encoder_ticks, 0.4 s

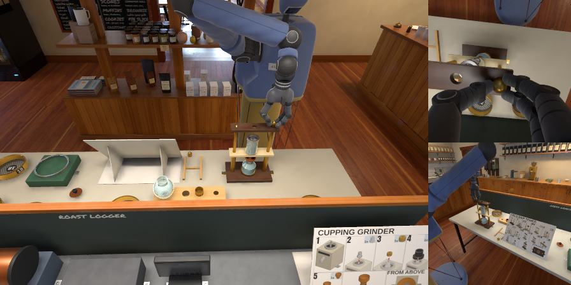R joints 134 36 -119 121 -71 28 81, 635 -170 1141, 0 0 -100, -1 100 0, 13, tips 0 -21 175, 15 14 177, -15 14 177. Torso joints 672. Base. Camera 1480 -507 1763, -76 6 -65, 7 100 1
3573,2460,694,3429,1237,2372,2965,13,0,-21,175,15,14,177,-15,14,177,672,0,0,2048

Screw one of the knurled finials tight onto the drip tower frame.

3569,2462,703,3430,1231,2372,3133,0,0,2,164,15,-5,168,-15,-5,169,671,0,0,2048
